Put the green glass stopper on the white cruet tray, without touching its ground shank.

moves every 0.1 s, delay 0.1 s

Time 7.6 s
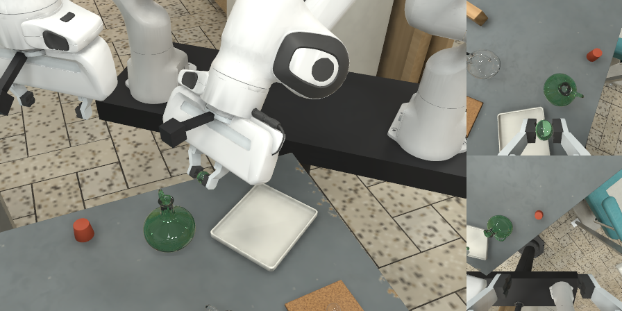C541 R436603392500600500405500531080e444528510 L489627380467587464430503571018e594533449

L524516505512503486500
L523516504512503486500
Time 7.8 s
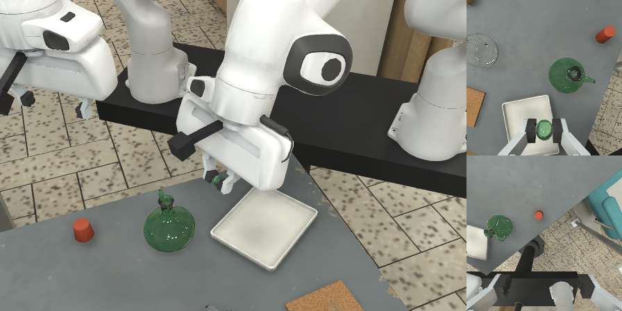C541 R436603392500600500405500531080e444528510 L494631381475593473432504574018e595533449

L522517504512503486500
L520520503513504486500
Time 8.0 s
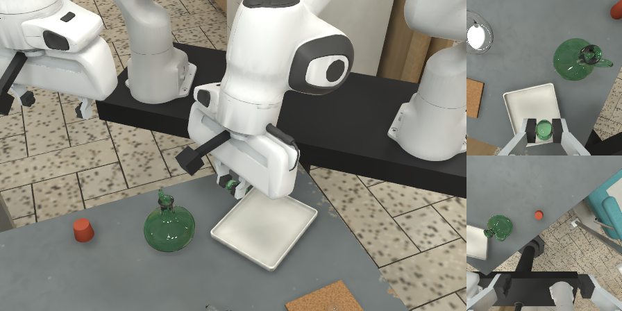C541 R436603392500600500405500531080e444528510 L498633382482596479434504575018e595533448

L519521503513504486500
L517522502512503487500
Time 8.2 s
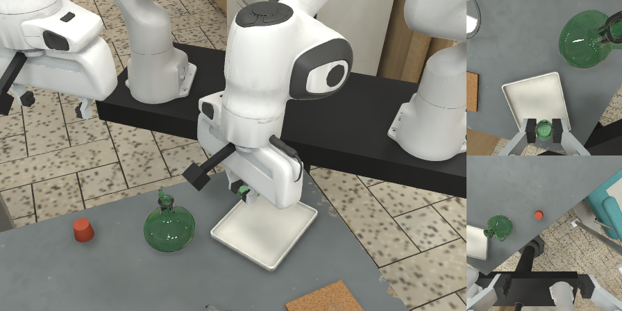C541 R436603392500600500405500531080e444528510 L503637383492599489437504577018e595534445

L515523503511503487500
L512522502510503488500
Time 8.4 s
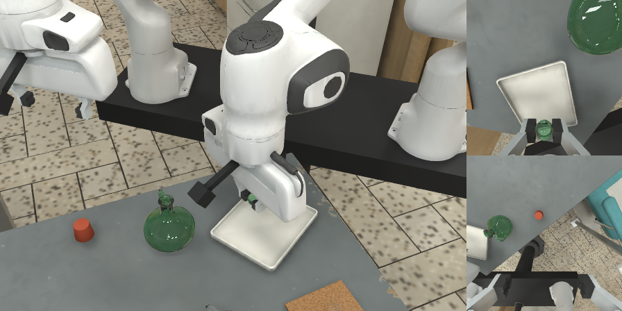C541 R436603392500600500405500531080e444528510 L507642383502600499439502580018e594537441

L508518501508503490500
L505511500506502493500
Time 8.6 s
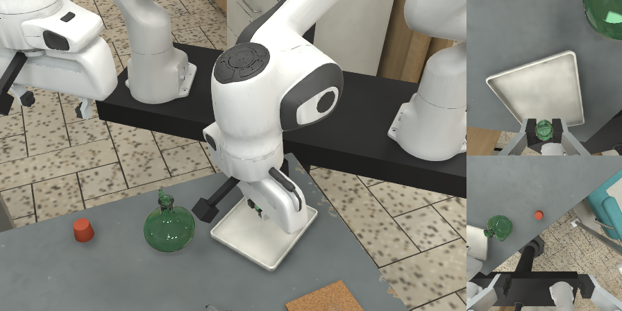C541 R436603392500600500405500531080e444528510 L511648384513599508442501582018e592540437

L502506501503501496500
L500503500
